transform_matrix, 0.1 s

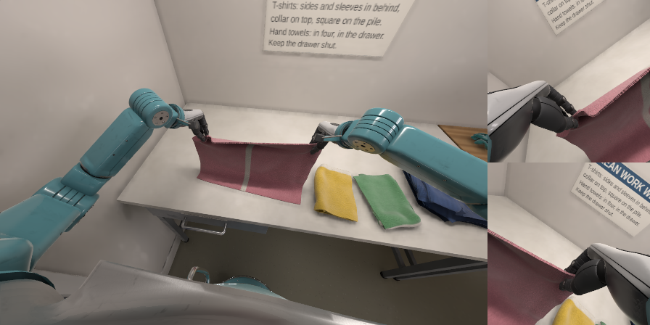R 540 -144 1034, 10 18 -98, 99 -1 10, 0, tips 13 38 125, 22 49 125, 3 49 126. L 540 232 1030, 10 -17 -98, -100 0 -10, 2, tips 13 -38 125, 22 -53 126, 1 -55 126. Base. Head 10 50. Camera 126 13 1415, 63 11 -77, 18 -98 0
right matrix: -0.012 0.995 0.104 0.540 0.985 -0.006 0.175 -0.144 0.175 0.105 -0.979 1.034; gripper: 0.000; thumb: 0.013 0.038 0.125; index: 0.022 0.049 0.125; middle: 0.003 0.049 0.126
left matrix: -0.018 -0.995 0.098 0.540 -0.985 0.000 -0.172 0.232 0.171 -0.099 -0.980 1.030; gripper: 0.002; thumb: 0.013 -0.038 0.125; index: 0.022 -0.053 0.126; middle: 0.001 -0.055 0.126
base: 0.000 0.000 0.000
head: 0.176 0.873

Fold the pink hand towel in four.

right matrix: -0.013 0.995 0.101 0.540 0.985 -0.005 0.175 -0.145 0.174 0.102 -0.979 1.033; thumb: 0.021 0.078 0.104; index: 0.018 0.024 0.111; middle: 0.005 0.034 0.117
left matrix: -0.018 -0.995 0.100 0.541 -0.986 0.000 -0.169 0.233 0.168 -0.101 -0.981 1.032; gripper: 0.000; thumb: 0.020 -0.079 0.104; index: 0.018 -0.026 0.112; middle: 0.005 -0.040 0.118
